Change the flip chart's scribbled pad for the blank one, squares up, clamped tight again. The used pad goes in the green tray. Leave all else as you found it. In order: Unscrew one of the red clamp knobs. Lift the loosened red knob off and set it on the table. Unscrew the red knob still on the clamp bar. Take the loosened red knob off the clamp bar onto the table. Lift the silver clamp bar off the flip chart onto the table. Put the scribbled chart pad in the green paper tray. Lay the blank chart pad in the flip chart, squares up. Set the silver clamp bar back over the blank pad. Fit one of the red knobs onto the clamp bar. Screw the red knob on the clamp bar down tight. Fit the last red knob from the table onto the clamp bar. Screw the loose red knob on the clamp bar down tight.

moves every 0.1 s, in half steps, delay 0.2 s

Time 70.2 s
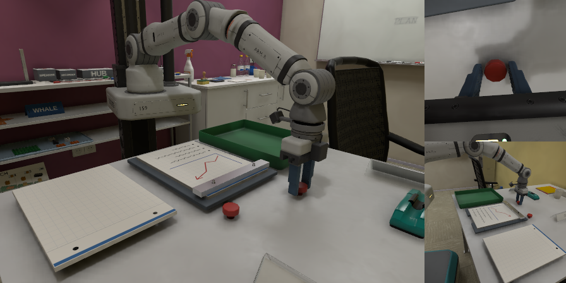C519 R545580389500600500577500564044e491485455

R496454502
R486434503500516500500
R467430508500542500500
R447444510500564500500
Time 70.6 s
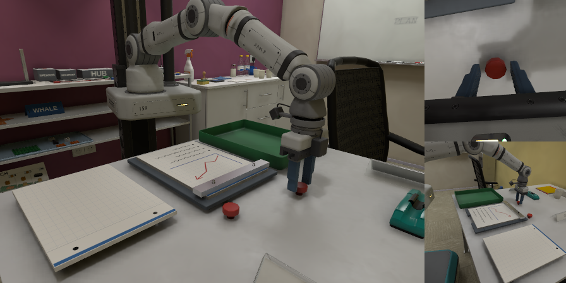C519 R545576389500600500577500564045e490481455

R431466513500578500500
R423486517500582500500
R419496516502584500500
R421498517502584500500
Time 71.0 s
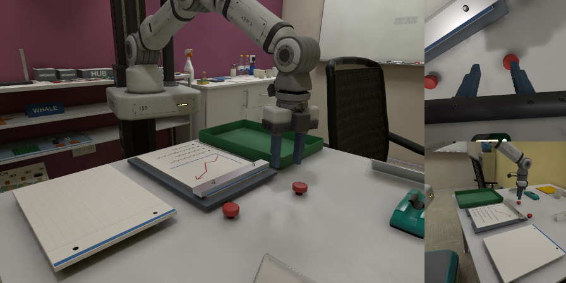C519 R535565391500600500597500526045e484465458

R423500515500584500500
R431500513500582502500
R443500512500582502500
R461500507500564500500
